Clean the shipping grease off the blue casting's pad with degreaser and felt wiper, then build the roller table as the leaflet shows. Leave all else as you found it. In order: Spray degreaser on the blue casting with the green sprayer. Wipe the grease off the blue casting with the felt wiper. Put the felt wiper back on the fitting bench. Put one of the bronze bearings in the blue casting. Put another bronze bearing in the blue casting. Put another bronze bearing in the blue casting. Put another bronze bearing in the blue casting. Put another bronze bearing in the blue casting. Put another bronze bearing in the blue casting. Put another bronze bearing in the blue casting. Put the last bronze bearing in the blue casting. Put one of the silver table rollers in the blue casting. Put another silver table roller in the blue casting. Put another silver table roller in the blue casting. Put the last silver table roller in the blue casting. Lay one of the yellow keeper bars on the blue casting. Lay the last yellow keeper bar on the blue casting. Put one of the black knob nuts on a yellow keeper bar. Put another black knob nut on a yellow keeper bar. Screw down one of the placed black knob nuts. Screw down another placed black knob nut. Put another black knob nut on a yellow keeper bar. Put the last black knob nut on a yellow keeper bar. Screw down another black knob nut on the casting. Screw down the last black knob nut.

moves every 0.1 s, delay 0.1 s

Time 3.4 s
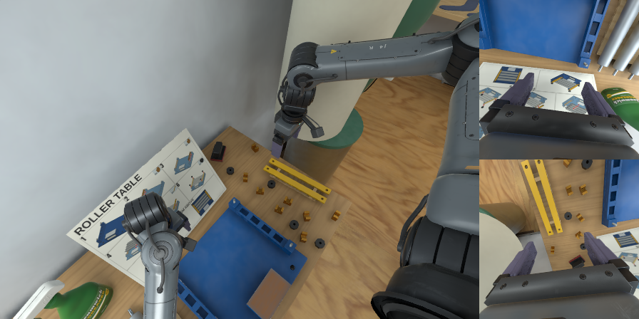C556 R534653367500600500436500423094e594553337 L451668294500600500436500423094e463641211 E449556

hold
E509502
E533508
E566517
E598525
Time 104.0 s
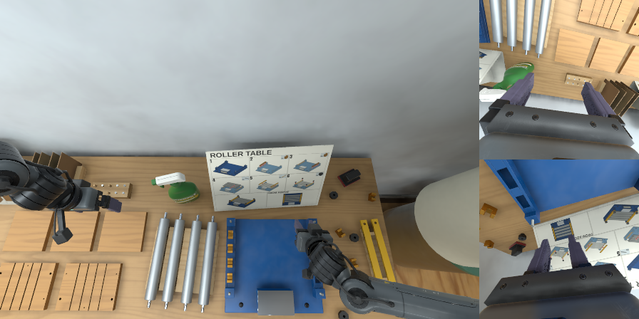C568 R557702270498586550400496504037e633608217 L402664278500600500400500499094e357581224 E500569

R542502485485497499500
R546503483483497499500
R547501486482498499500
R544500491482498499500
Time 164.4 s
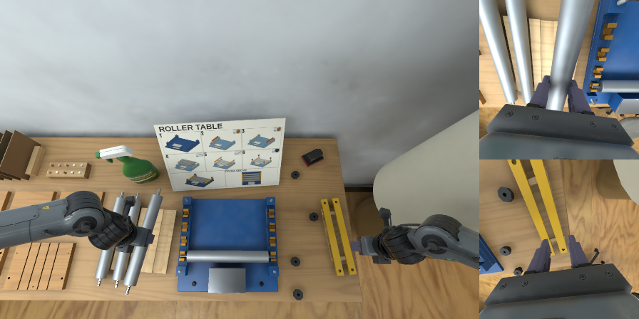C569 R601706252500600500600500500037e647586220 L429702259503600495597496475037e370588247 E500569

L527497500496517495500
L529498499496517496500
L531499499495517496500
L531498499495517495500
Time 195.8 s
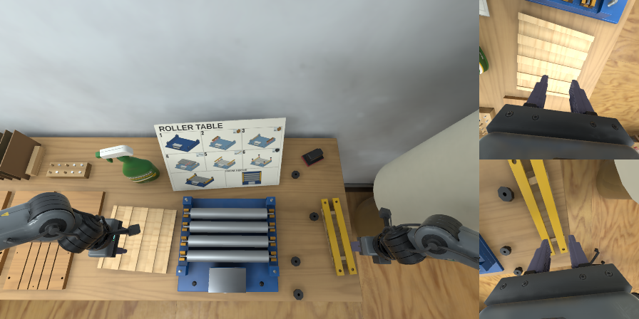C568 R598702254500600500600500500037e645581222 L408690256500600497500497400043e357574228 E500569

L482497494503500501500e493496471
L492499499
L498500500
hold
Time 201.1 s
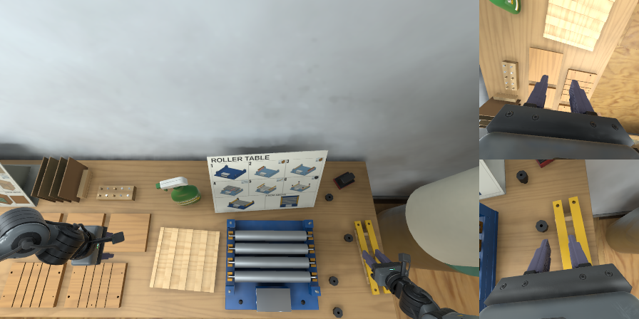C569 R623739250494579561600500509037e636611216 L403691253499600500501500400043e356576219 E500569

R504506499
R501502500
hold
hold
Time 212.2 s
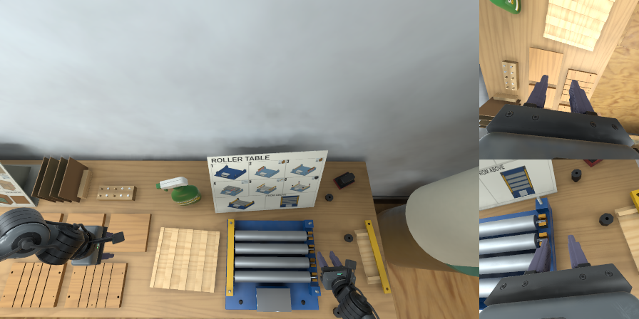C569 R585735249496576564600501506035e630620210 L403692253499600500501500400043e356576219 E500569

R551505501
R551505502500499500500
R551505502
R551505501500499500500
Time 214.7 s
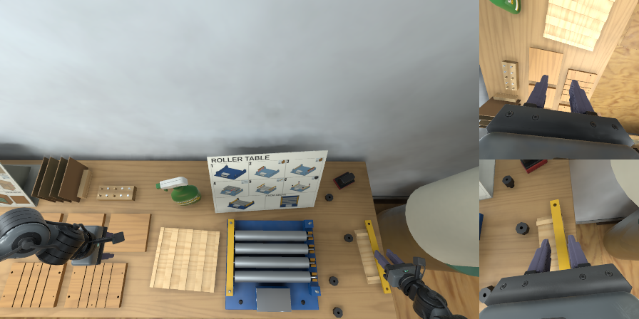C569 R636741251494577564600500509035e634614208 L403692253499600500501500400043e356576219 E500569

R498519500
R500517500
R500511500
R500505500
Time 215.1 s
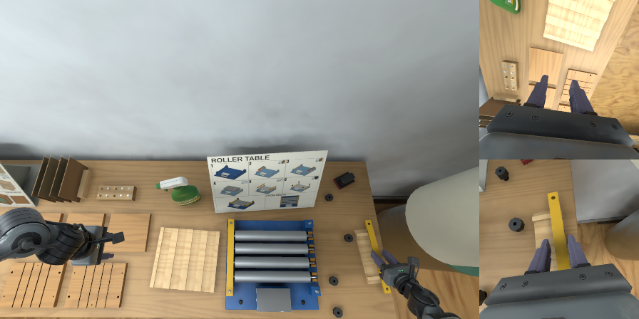C569 R635748251494577564600501509035e629621208 L403692253499600500501500400043e356576219 E500569

hold
hold
R500500499500499500477
hold
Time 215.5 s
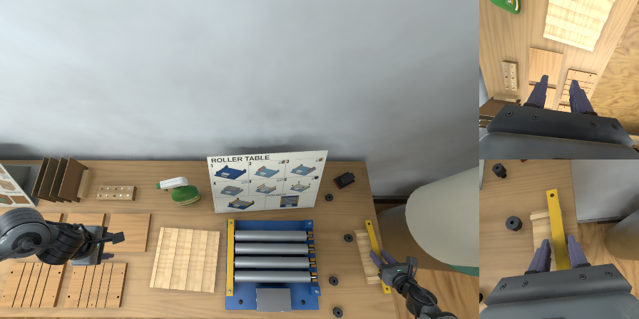C569 R635749251494577564600500509035e629622208 L403692253499600500501500400043e356576219 E500569

hold
hold
hold
hold
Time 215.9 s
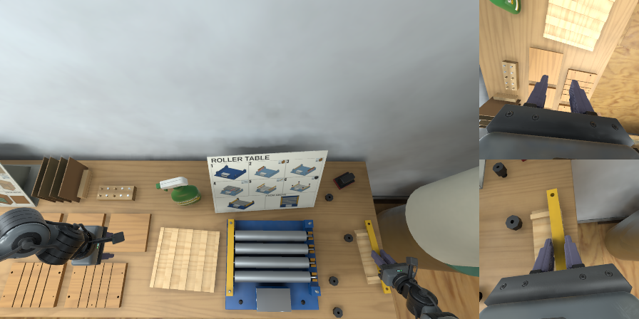C569 R635749251493577564599500510024e629622208 L403692253499600500501500400043e356576219 E500569

hold
hold
R500492500
R498483500e514482506
R488475500
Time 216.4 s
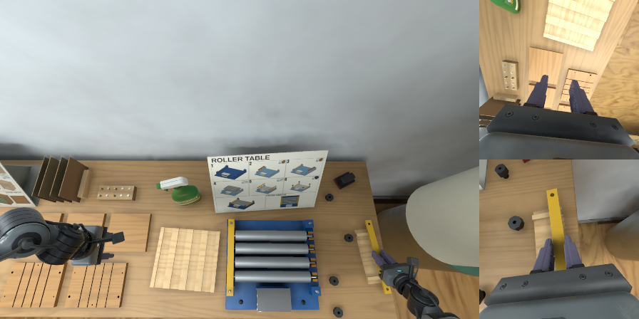C569 R635746250493577564599500510023e632618209 L403692253499600500501500400043e356576219 E500569

R472472501501501500500
R458477500500502500500
R451485499500502500500
R448489500501502501500
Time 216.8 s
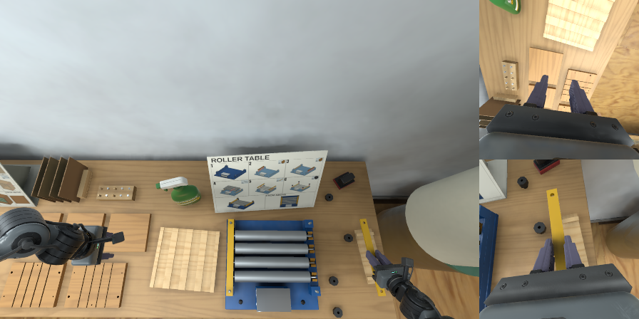C569 R621736250495577564600500508023e637610210 L403692253499600500501500400043e356576219 E500569

R447490500500502501500
R448490500500502500500
R448491500500502500500
R448491499500502500500
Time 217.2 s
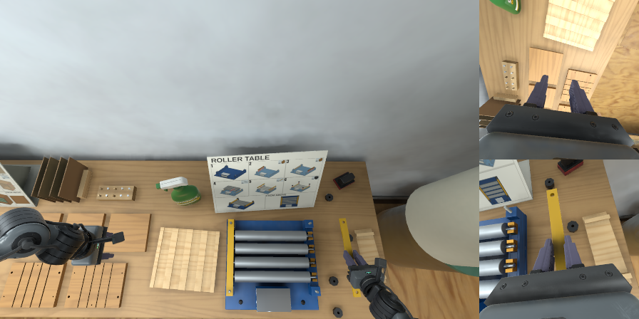C569 R595732250497577564600500504023e635613209 L403692253499600500501500400043e356576219 E500569

R448491499501502500500e486521502
R449493500501502500500
R453496500500502500500
R469504499
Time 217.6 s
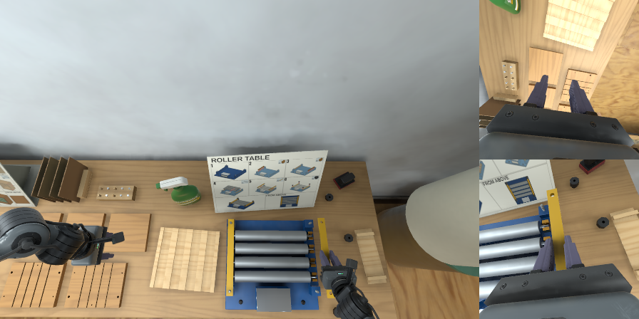C569 R576729249499577564600500501023e630621210 L403691253499600500501500400043e356576219 E500569

R487511500
R497508501
hold
hold
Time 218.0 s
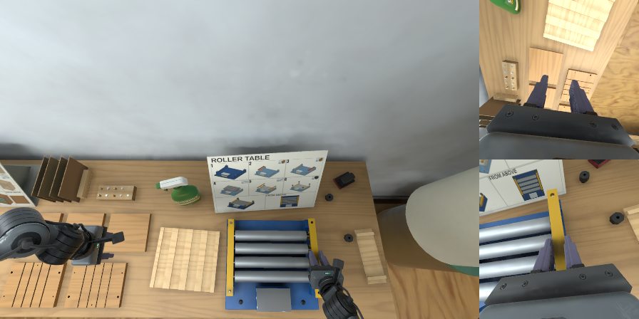C569 R570732249500577564600500501023e624627209 L403691253499600500501500400043e356576219 E500569

R501500500
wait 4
R500500499
R500501499
R500502500
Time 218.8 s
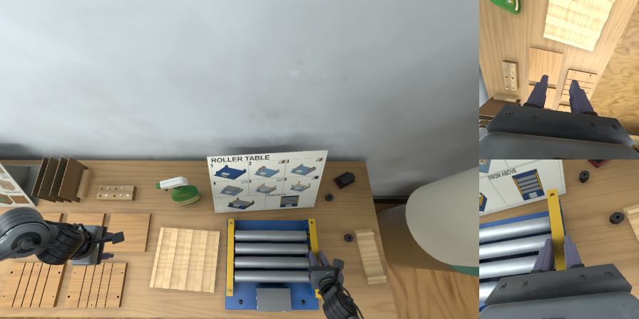C569 R570732249499577564600500501023e624627209 L403692253499600500501500400043e356576219 E500569

R500503500
R500504500
R500505500
R500505500
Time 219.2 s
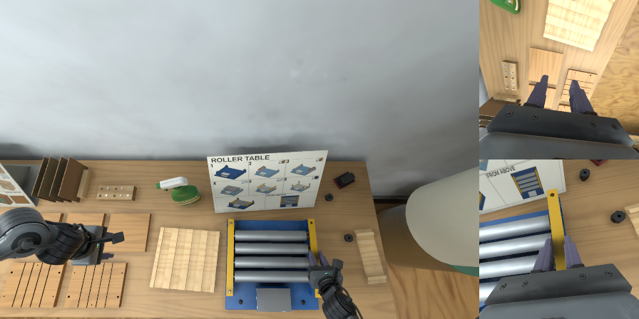C569 R570733249499577564600500501023e624627209 L403691253499600500501500400043e356576219 E500569

R500505500
R500505499
R500505500
R500505500
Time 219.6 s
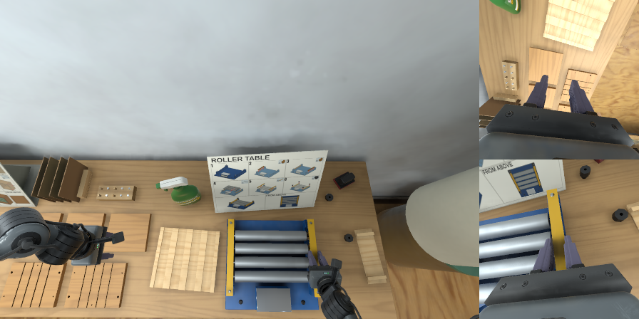C569 R570736249500577564600500501023e622629209 L403691253499600500501500400043e356576219 E500569

R500506500
R500506499
R500504500
R500502500
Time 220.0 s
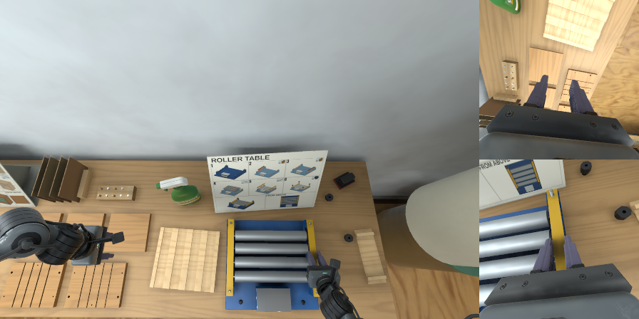C569 R570738249499577564600500501023e621630209 L403691253499600500501500400043e356576219 E500569

hold
hold
R500500500
hold
hold
hold
R500500500500500500510
R500500500500500500509
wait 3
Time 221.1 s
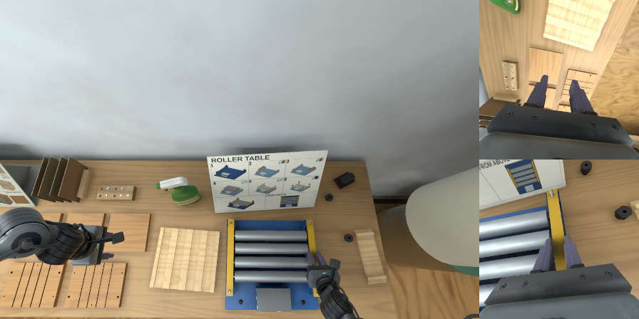C569 R570738249499577564600500501029e621630209 L403691253499600500501500400043e356576219 E500569

hold
R500499499
R500494495
R501487490
R503476486500500501500
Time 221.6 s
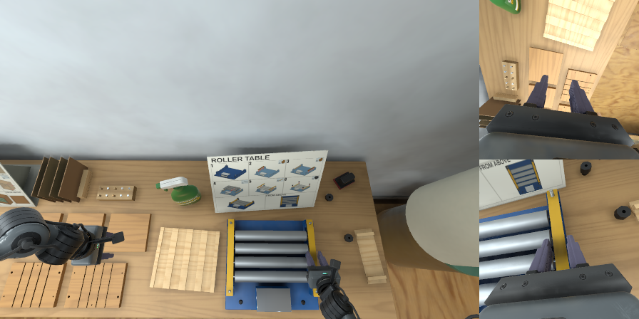C569 R570737248499577564600500501032e621630208 L403691253499600500501500400043e356576219 E500569

R506471483499500501520
R509482479493501500500
R511496474488501500500
R513503470485501501500
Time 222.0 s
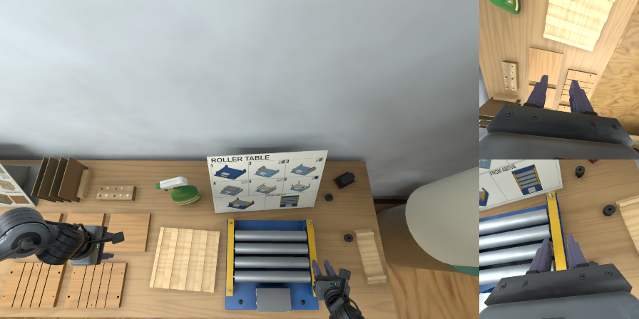C569 R573728239500581558600501500035e630621206 L403692253499600500501500400043e356576219 E500569

R515506466483502501500
R516508464483502500500
R517508462483501500500
R517508461482501501500
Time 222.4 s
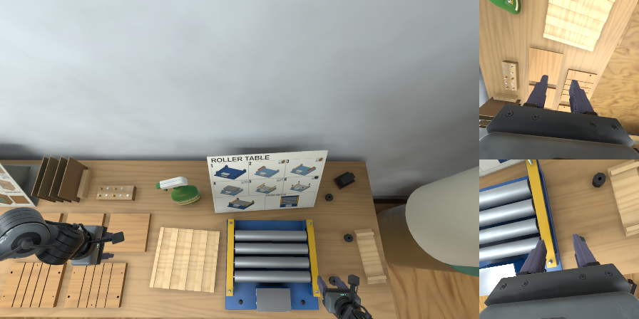C569 R580731224500593537600501497052e636612206 L403691253499600500501500400043e356576219 E500569

R516508462482501501500
R514507466482501501500
R513508469483501501500
R514511472487501500500
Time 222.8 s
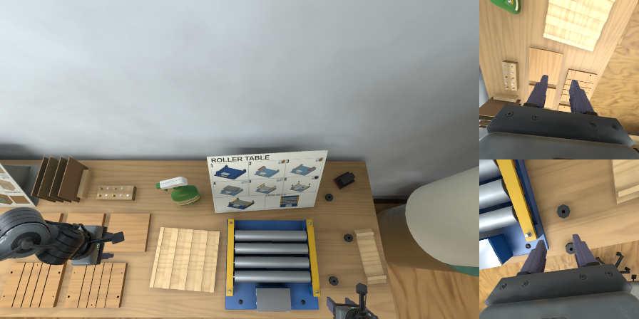C569 R586734209500599514600501496052e639607207 L403692253499600500501500400043e356576219 E500569

R511515475492501500500
R506517484496501500500
R501515496
R500509501
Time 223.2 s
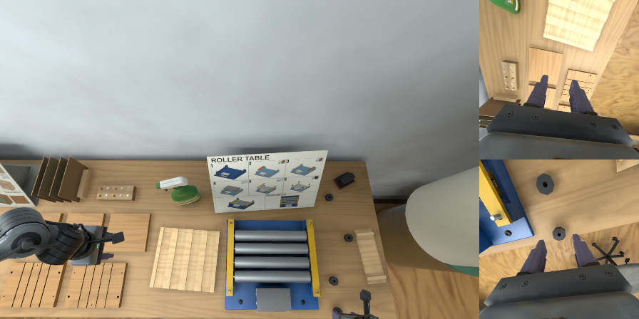C569 R591740199500600501600500494052e637609207 L403692253499600500501500400043e356576219 E500569

hold
hold
hold
hold
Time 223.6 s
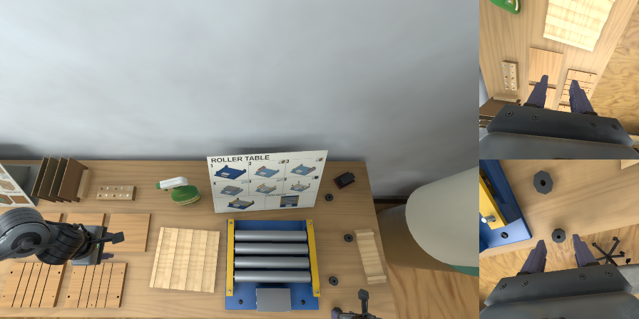C569 R591742199500600500600500494052e637610207 L403692253499600500501500400043e356576219 E500569

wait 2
R499504500500499500500
R499509500
R499515500499499500500e493511505
R500519500499499500500
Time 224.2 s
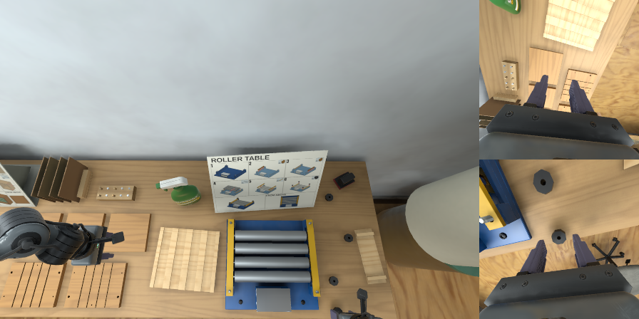C569 R590745199500600500600500495052e635613208 L403691253499600500501500400043e356576219 E500569

R499516501
R499511499500500500466
R501506500
hold
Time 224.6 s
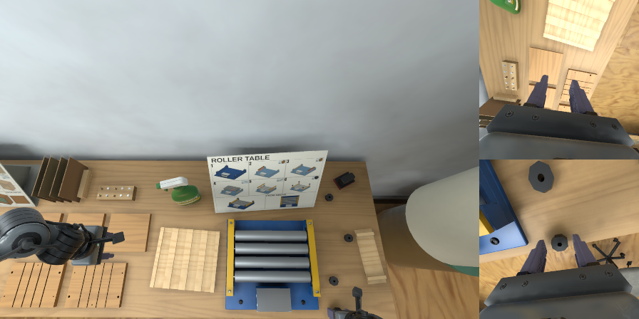C569 R590751199500600500600500496052e633617209 L403692253499600500501500400043e356576219 E500569

R500500500
hold
hold
hold
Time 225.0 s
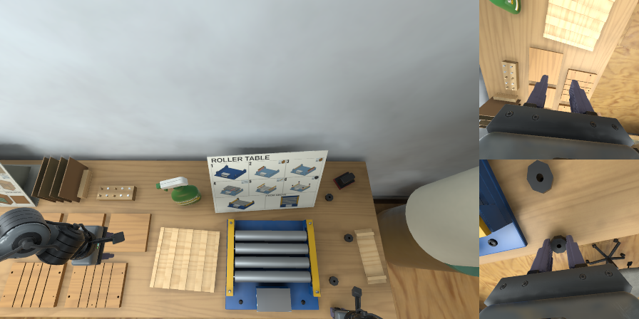C569 R590751200500600500600500496029e632617209 L403692253499600500501500400043e356576219 E500569

hold
hold
R500492500
R499483500
R490474502
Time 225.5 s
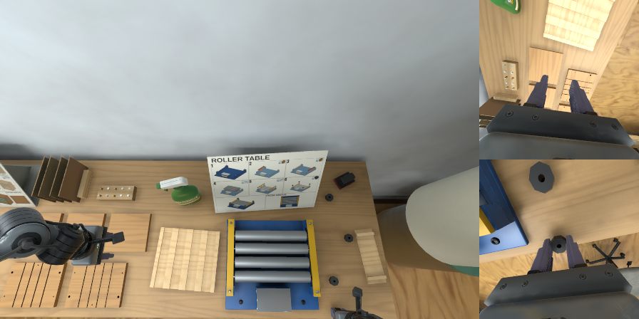C569 R590749200500600500600500496029e633616209 L403692253499600500501500400043e356576219 E500569

R478469505
R464474508
R454483509
R448488509
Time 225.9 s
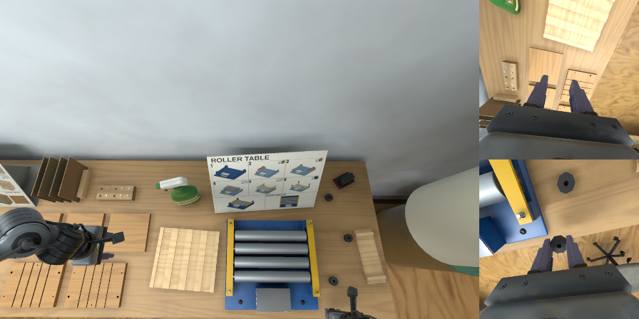C569 R576737202500600500600500496029e635613209 L403692253499600500501500400043e356576219 E500569

R448490510
R449491510
R449491510
R449491509
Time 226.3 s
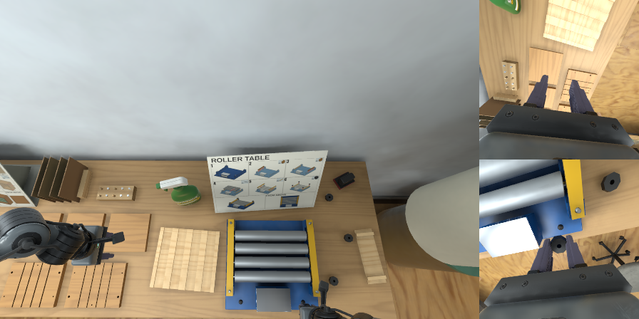C569 R556733206500600500600500496029e629622210 L403692253499600500501500400043e356576219 E500569

R450491509
R449491509
R449491510
R449491510
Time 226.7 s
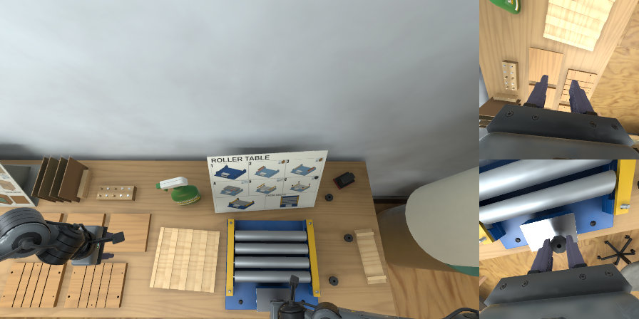C569 R530728210500600500600500496029e613637210 L403692253499600500501500400043e356576219 E500569

R450491509500501501500
R449491509
R450491510500500500500
R450491510
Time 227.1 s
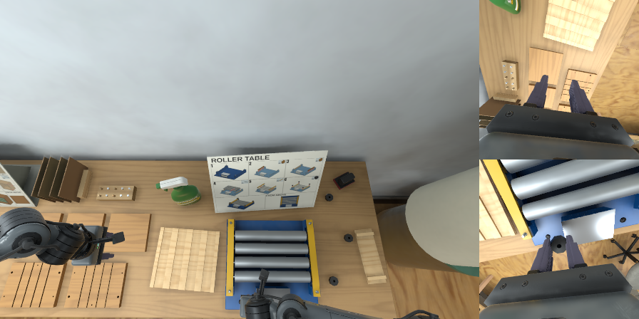C569 R510725214499600500600501495029e600645207 L403692253499600500501500400043e356576219 E500569

R454493509
R467498507
R482502504
R494503501
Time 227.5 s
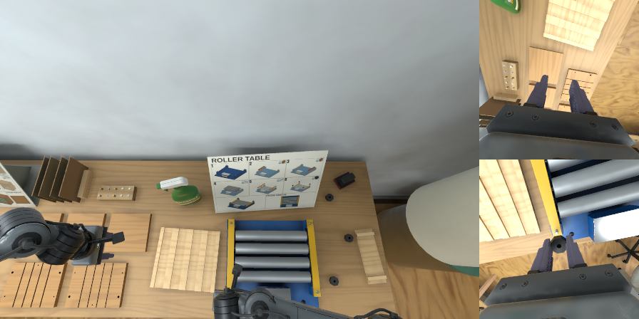C569 R493723217500600500600500495029e581651206 L403692253499600500501500400043e356576219 E500569

R498501500
hold
hold
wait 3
R501510500
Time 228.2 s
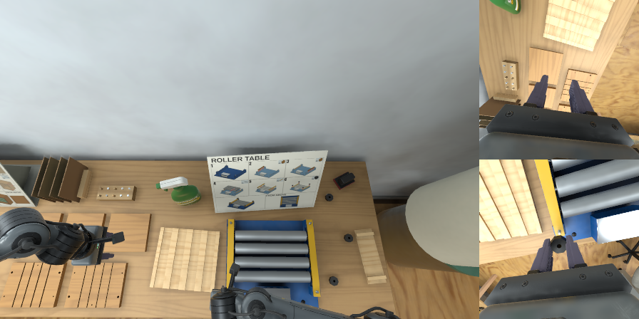C569 R492723217499600500600501495029e580651207 L403692253499600500501500400043e356576219 E500569

R501519500
R501519500
R500514500
R500508500
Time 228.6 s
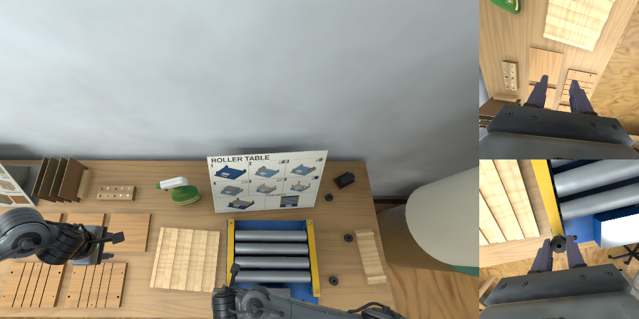C569 R493731217500600500600500495029e579651209 L403692253499600500501500400043e356576219 E500569

R499504500
R500503500
R500504500
R500506500
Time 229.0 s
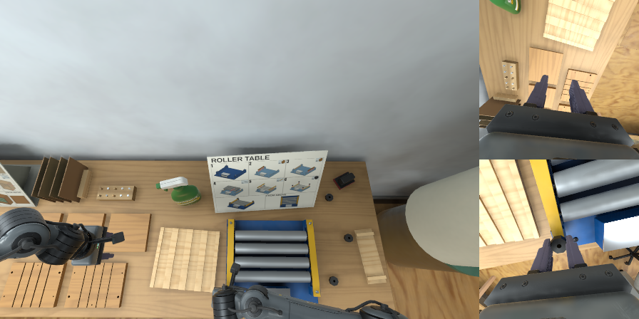C569 R493733217499600500600501495029e579651210 L403692253499600500501500400043e356576219 E500569

R500506500
hold
hold
R501501500500500499513
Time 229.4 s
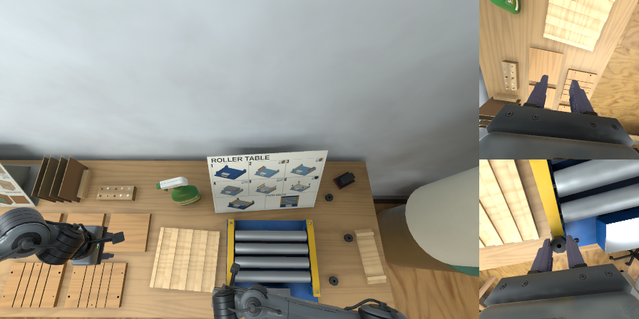C569 R492734217499600500600501495029e578652211 L403692253499600500501500400043e356576219 E500569

hold
hold
hold
hold
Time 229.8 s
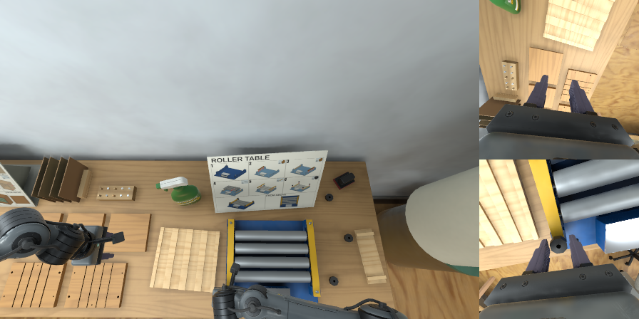C569 R493734217500600500600500495042e578652211 L403692253499600500501500400043e356576219 E500569

hold
R500499500
R500492500
R503485500500501501510
R517483501500502501500
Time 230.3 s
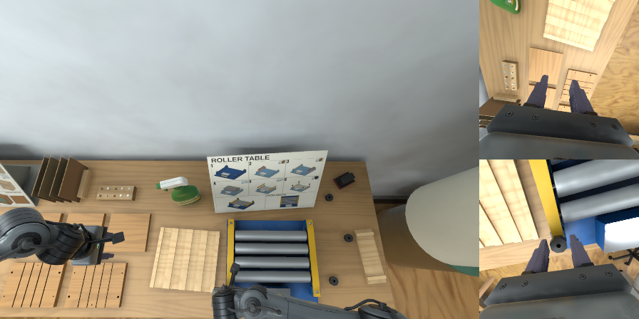C569 R493732217500600500600500495042e580651210 L403692253499600500501500400043e356576219 E500569

R533485502500503500500
R545492503500506500500
R550499504500509500500
R552503503500509500500e542482485
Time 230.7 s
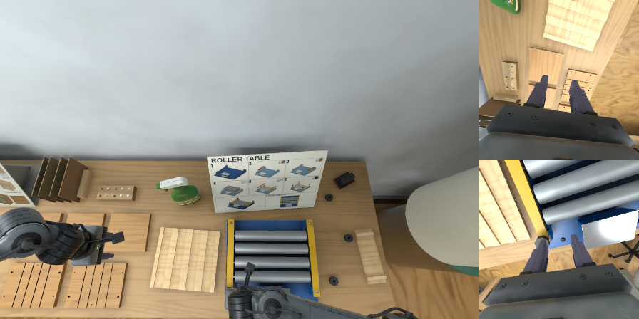C569 R508727219499600500599501488052e597646205 L403692253499600500501500400043e356576219 E500569

R552504503500508500500e540479485
R552505503500508500500e537477488
R552505505500508500500e534476490
R552504504500507500500
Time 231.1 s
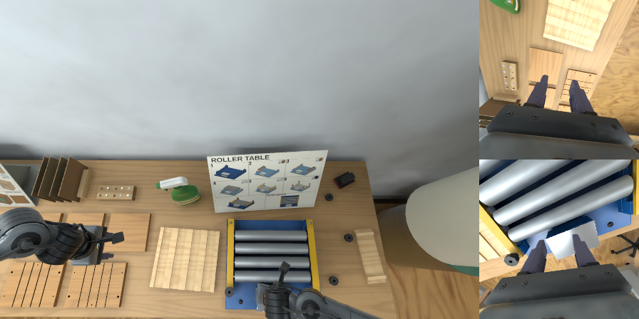C569 R528728220499600500597501476052e610639201 L403691253499600500501500400043e356576219 E500569

R552504503500507499500
R552504504500508499500
R551504504500508500500
R552504504500507500500
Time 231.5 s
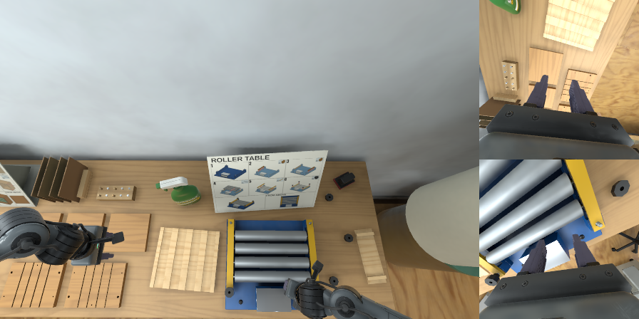C569 R554730222500600500593500464052e626624198 L403691253499600500501500400043e356576219 E500569

R552505504500508500500
R552505504500509500500
R551506503500509500500
R546513502500506500500
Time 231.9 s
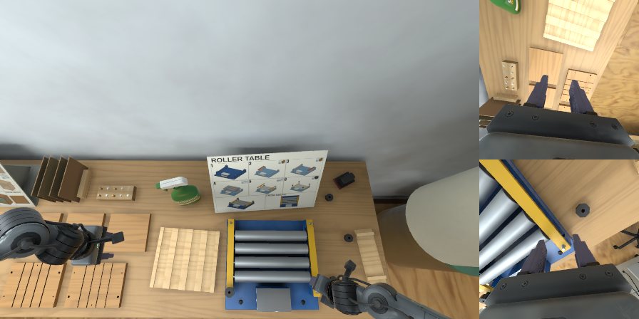C569 R577732224499600500588501452052e635612199 L403691253499600500501500400043e356576219 E500569

R538520503500504499500
R521521501
R506517501
R499510500500500500500
